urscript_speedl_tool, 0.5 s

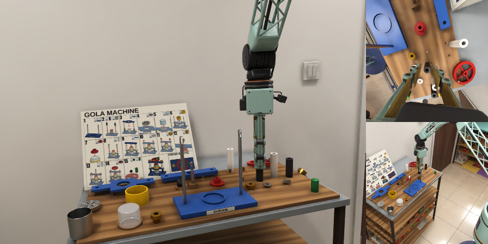R 241 302 886, 0 100 -1, 21 1 98, 44. Base. Camera 1270, -1 18 98, 100 6 0

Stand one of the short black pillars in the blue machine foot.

speedl(in_tool([-0.001, 0.000, 0.030, 0.00, 0.00, 0.00]), a=5)
rq_move(191)
set_base([0.000, 0.000, 0.000])
